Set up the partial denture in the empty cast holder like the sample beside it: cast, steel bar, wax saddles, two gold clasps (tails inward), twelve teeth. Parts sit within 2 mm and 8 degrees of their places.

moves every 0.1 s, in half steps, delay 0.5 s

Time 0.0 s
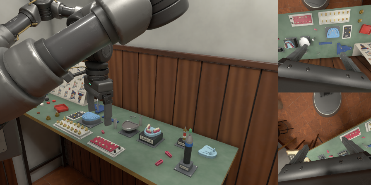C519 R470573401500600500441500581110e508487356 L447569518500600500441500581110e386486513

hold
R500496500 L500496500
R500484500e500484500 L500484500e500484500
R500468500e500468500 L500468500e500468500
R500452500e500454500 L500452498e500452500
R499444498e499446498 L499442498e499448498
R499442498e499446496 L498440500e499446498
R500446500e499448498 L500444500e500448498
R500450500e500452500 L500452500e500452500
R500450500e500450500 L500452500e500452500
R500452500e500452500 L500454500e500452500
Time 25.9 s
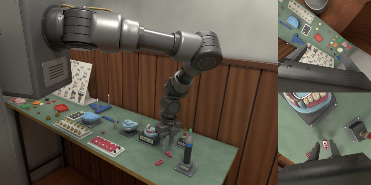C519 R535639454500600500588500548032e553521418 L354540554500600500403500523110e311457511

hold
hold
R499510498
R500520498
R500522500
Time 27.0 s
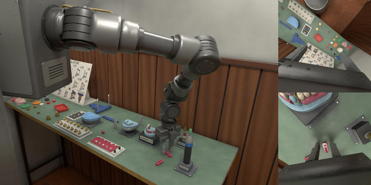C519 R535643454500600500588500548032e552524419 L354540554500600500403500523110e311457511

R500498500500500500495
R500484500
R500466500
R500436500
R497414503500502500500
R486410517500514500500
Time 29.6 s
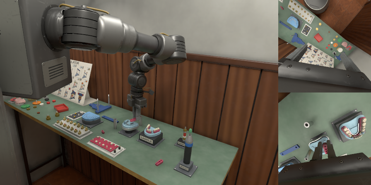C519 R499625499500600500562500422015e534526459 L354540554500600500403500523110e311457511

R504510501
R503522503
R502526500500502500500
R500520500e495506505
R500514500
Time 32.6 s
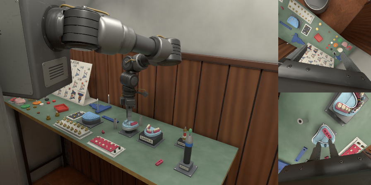C519 R486624498500600501515501401025e529530463 L354540554500600500403500523110e311457511

R454566495500560500500e454552509
R476568496500534500500e470552497
R492554498e485536492
R499532498
R500514500
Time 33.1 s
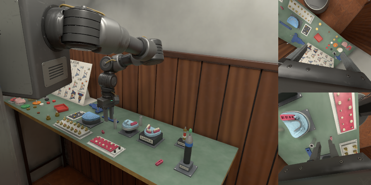C519 R460626496500600500428500430025e512531478 L354540554500600500403500523110e311457511

R500504500
hold
hold
hold
hold
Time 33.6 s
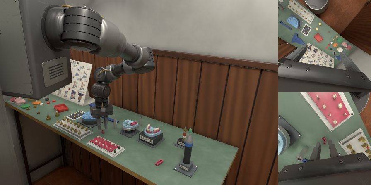C519 R454639496500600500412500453025e505541479 L354540554500600500403500523110e311457511

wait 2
R500508498
R502516499
R502518499
R500512500500500500484
hold
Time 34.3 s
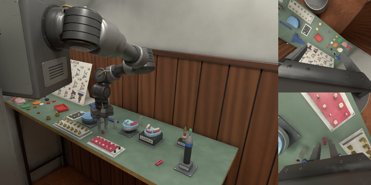C519 R454639496500600500412500453025e505541478 L354540554500600500403500523110e311457511

hold
hold
R500498500500500500497
R500484500
R502464500500500500496
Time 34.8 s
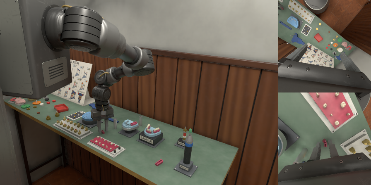C519 R454642495500600500412500453025e504543478 L354540554500600500403500523110e311457511

R515432499500496500500
R533410498500488500500
R569412496500472500500e570426484
R600434494500458500500e587430464
R623462493500450500500e594444445
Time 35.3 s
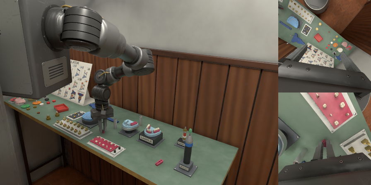C519 R454641495500600500412500453012e504543478 L354540554500600500403500523110e311457511

R623484495500450500500
R598498495498460500500
R566502498500474500500
R531504499500486500500
R510508500
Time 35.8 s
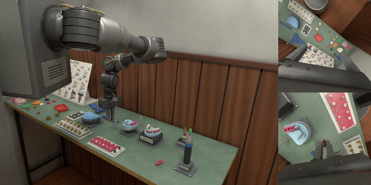C519 R468623495500600501423501437012e516530475 L353540554500600500403500523110e311457511

R500508500
hold
hold
hold
hold
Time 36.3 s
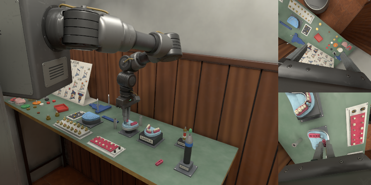C519 R486623494500600500441500419012e530524464 L354540554500600500403500523110e311457511

hold
hold
R500512498500498500500
R503522497500496500500
R503526497
R500520500
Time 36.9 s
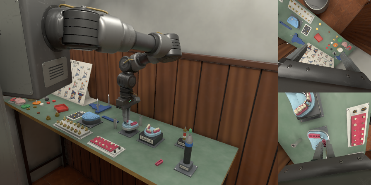C519 R486624494500600500441500419012e530525464 L354540554500600500403500523110e311457511

R500516500
R500510500
hold
R500502500
hold
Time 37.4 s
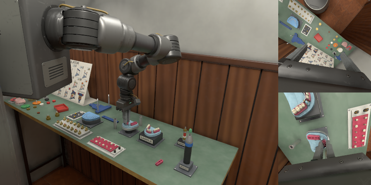C519 R486627493500600500442500418012e530527464 L354540554500600500403500523110e311457511

hold
R500502500500500500510
R500502500500500500507
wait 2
R500492500
R500480500
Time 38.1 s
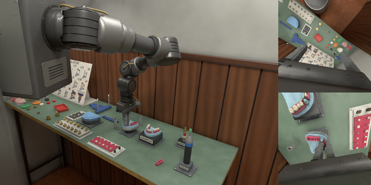C519 R486629493500600500442500418012e529528464 L354540554500600500403500523110e311457511

R500470500500500500513
R500470498
R506478491500506500500
R516488477500518500500
R536498455500538500500e535494459
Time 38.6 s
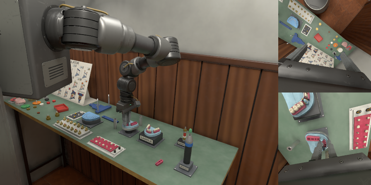C519 R486628493500600500442500418019e529528464 L354540554500600500403500523110e311457511

R555500429500560500500
R571500410500580500500
R579500398500592500500
R582500394500598500500
R582500394500600500500
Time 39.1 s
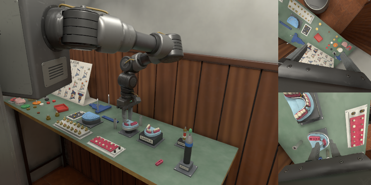C519 R488623491500600500437500423032e532525462 L354540554500600500403500523110e311457511

R580504394500600500500e548480370
R582508394500600500500e541472368
R579520396500596502500
R575538403500588500500
R564556417500572500500
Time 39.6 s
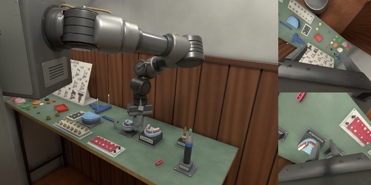C519 R505623469500600500402500481032e546524440 L354540554500600500403500523110e311457511

R547566442500552500500
R529562466500532500500
R512548486
R501528496
hold
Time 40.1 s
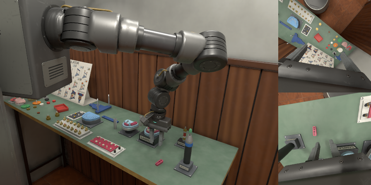C519 R523628445500600500417500556032e554520410 L354540554500600500403500523110e311457511

R500502500
hold
hold
hold
hold
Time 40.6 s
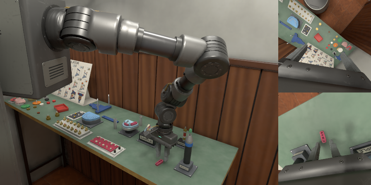C519 R528640438500600500429500571032e554523405 L354540554500600500403500523110e311457511

hold
hold
R499510498
R500518498
R500520498
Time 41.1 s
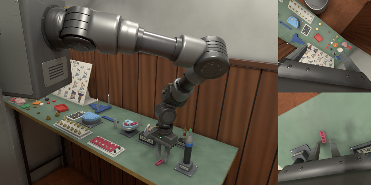C519 R528640438500600500429500571032e553523405 L354540554500600500403500523110e311457511

R500514500500500500480
hold
hold
hold
R500498500
R500486502500498500495
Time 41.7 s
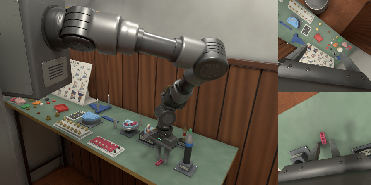C519 R528643438500600500429500571032e553525406 L354540554500600500403500523110e311457511

R497468505
R487440521500498500500
R473418541500496500500
R456412570500492500500
R444424593500488500500e495488581
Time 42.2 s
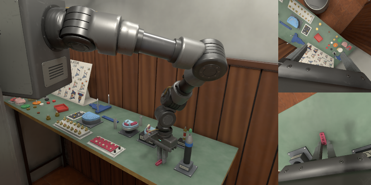C519 R528643438500600500429500571015e553525407 L354540554500600500403500523110e311457511

R434452609498484500500e484506616
R432476617498480500500e471514633
R430494617498476500500e461522633
R430498617500474500500e454516629
R429498612500474500500e445514622
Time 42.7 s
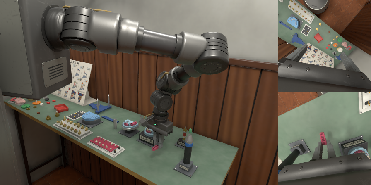C519 R522628447500600501426499568015e554521407 L354540554500600500403500523110e311457511

R429498614502474500500e438510617
R429498614502476500500
R431500613500480500500
R438500602500486500500
R445500589500490500500
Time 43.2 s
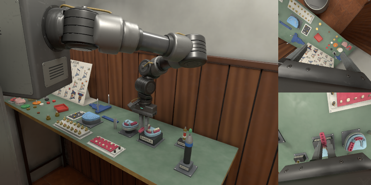C519 R507623475500600500415500553015e547523436 L354540554500600500403500523110e311457511

R462500561502492500500
R477500536
R492506515
R499512504
hold
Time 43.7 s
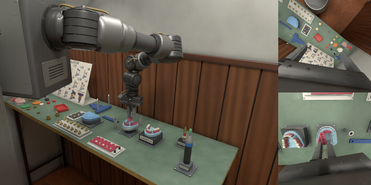C519 R491623501500600500408500539015e532526462 L354540554500600500403500523110e311457511

R500506498
hold
hold
hold
hold
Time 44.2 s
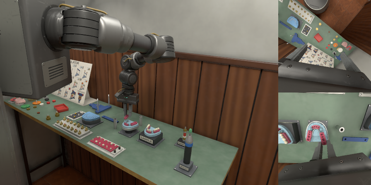C519 R487624508500600500407499536015e525527469 L354540554500600500403500523110e311457511

hold
R500512500
R500522502500502500500
R500526502
R500518502
R500514500
R500510498
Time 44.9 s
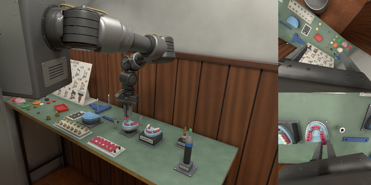C519 R487625508500600500407499536015e525527469 L354540554500600500403500523110e311457511

hold
hold
hold
R498500500500500500510
R498500500500500500507
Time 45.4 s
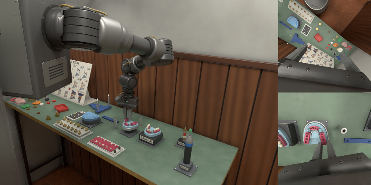C519 R487629508500600500407500537015e524530469 L354540554500600500403500523110e311457511

hold
hold
R500490500e501490502
R500476500e506480501
R502452500e512464501
R500426498
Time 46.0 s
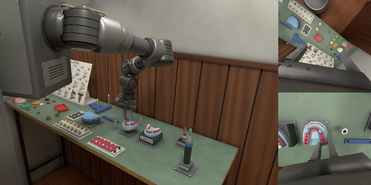C519 R487630508500600500407500537025e523531469 L354540554500600500403500523110e311457511

R500418500
R500432500
R500460498
R500482500
hold
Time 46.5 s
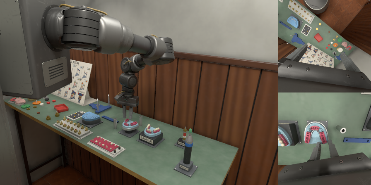C519 R487626508500600500407499537022e524528469 L354540554500600500403500523110e311457511

R500500500
hold
hold
B500500495
B500500485
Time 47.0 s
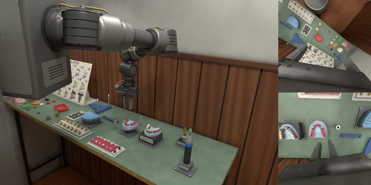C519 R487612508500600501407499537022e527520469 L354540554500600500403500523110e311457511

B500500473
L506500499 B500500462
R505502497 B500500452
B500500443
R503500497 L502498499 B500500436
B500500430
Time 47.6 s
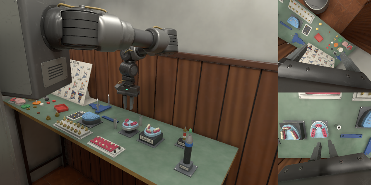C519 R488612506500600500408500538022e528520467 L356540555500600500403500524110e312457512

R500498498500502500500 L500498498 B500500424
L502498499 B500500421
B500500418
B500500417
R500500498 B500500418
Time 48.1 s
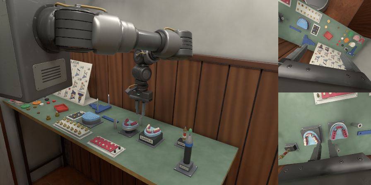C519 R506613487500600500416500554022e538520441 L385540559500600500409500541110e334457525

B500500421
B500500425
B500500429
B500500436
R500500502 B500500444
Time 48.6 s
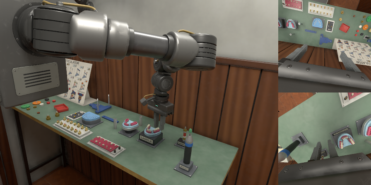C519 R526612451500600500436500576022e543520398 L431540554500600500424500566110e372457536

L498500501 B500500455
R497498503 B500500464
R497498503 B500500475
L495500503 B500500486
R499500504500498500500 L495500503
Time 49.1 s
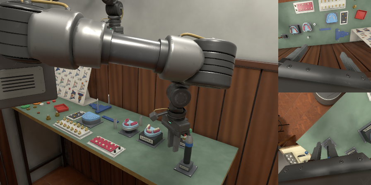C519 R535613414500600501458499591022e537520358 L470540539500600500444500583110e409457537

hold
hold
hold
hold
hold
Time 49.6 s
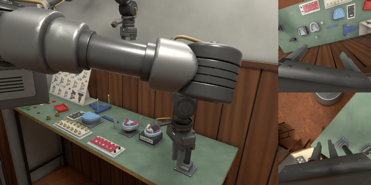C519 R536613397500600501469499595022e531520342 L486540529500600500455500589110e425457534

L499500496500514500460
L499500494500532500460
L499500487500562500460
L498500481500588500460
L499500471500608500460e502478482
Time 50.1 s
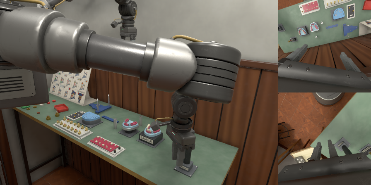C519 R535613398500600501468499595022e532520342 L485540529500600500455500589110e424457535

L498498465500616500460e503486486
L498498456500620500460e505490489
L498500450500622500462e507490487
L499500444500624500500e511494488
L498500442500624500500
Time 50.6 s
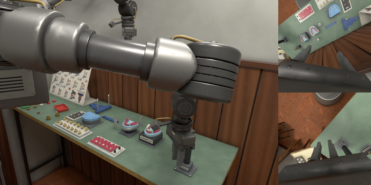C519 R535613398500600501468499595022e532520342 L485540527500600500489500599079e424456534

L498500440500622502500
L499502438500624500500
L499510438500622500500
L499524438498624500500e521490474
L498550440500622502500e533502475
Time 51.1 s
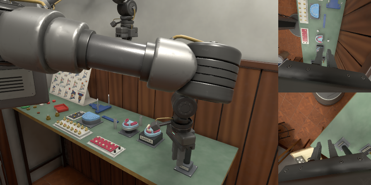C519 R535612398500600501468499595022e532520342 L485540517500600500577500564012e426453530

L496574441500624500500e545528486
L498598440500624500500e557554495
L500608440498622500500e562562491
L498614440498622500500
L496614439500624500500e567574477
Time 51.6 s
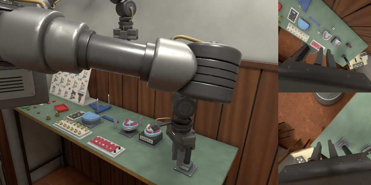C519 R535613398500600501468499595022e532520342 L484542502500600500595500469012e430450525

L496614439500624500500e568584475
L499612438500622500500
L498614440498622500500e561590468
L498614440498624500500e559600463
L498614442498624500500e549606469
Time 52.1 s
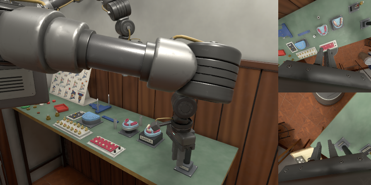C519 R535613398500600501468499595022e532520342 L484564488500600500525500403012e443461521

L499614446500622500500e540618471
L497614452500622500500e532620471
Re500498500 L498612458500622500500e521620474
L498612467499618498500e513614474
L498614473498610500500e507606471
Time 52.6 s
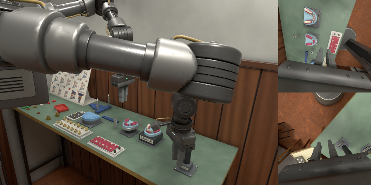C519 R535613398500600501468499595022e532520342 L483592474500600500431500428012e458482513

L498606483500586500500
L499592489500558500500
L499568496500530498500
L500542498
L500520500
